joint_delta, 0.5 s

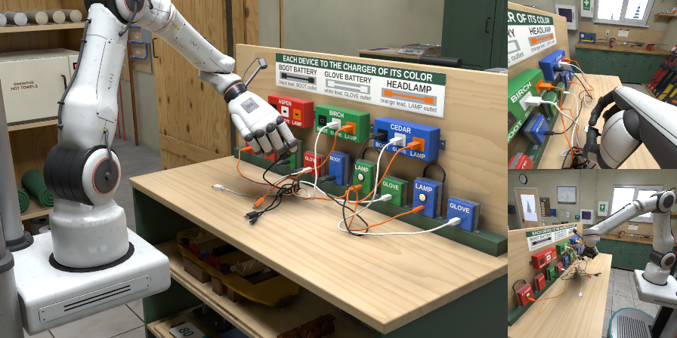R joints -26 17 106 -72 85 138, 621 59 143, 47 -10 -87, -26 -96 -3, 2, tips 24 50 154, 30 81 158, 9 64 89, -14 61 79, -31 60 72. Torso joints 517. Base. Camera -312 -1111 570, 55 78 -30, 81 -58 -2

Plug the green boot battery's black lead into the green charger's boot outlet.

R549577491541576595498t503524487i501476484m500500500r500501499l501500500 B500500500
